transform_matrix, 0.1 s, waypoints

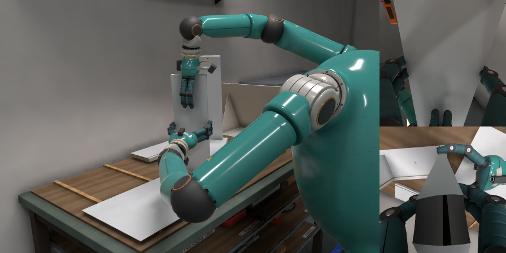R 482 117 292, 15 -13 -98, -41 89 -18, 40, tips 0 -29 145, 12 28 146, -12 28 146. L 485 108 204, 40 -89 21, 91 42 1, 110, tips 0 67 145, 12 -61 147, -12 -61 147. Base. Camera -258 976 480, 64 -73 -24, -76 -65 -3
right matrix: -0.900 -0.408 0.151 0.482 -0.427 0.895 -0.129 0.117 -0.083 -0.180 -0.980 0.292; gripper: 0.040; thumb: 0.000 -0.029 0.145; index: 0.012 0.028 0.146; middle: -0.012 0.028 0.146
left matrix: 0.098 0.910 0.404 0.485 -0.186 0.415 -0.891 0.108 -0.978 0.012 0.210 0.204; gripper: 0.110; thumb: 0.000 0.067 0.145; index: 0.012 -0.061 0.147; middle: -0.012 -0.061 0.147
base: 0.000 0.000 0.000

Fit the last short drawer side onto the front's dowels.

right matrix: -0.901 -0.416 0.121 0.483 -0.430 0.893 -0.136 0.112 -0.052 -0.175 -0.983 0.277
left matrix: 0.088 0.911 0.402 0.488 -0.188 0.412 -0.892 0.108 -0.978 0.003 0.208 0.203; gripper: 0.096; thumb: 0.000 0.026 0.146; index: 0.012 -0.030 0.147; middle: -0.012 -0.027 0.147
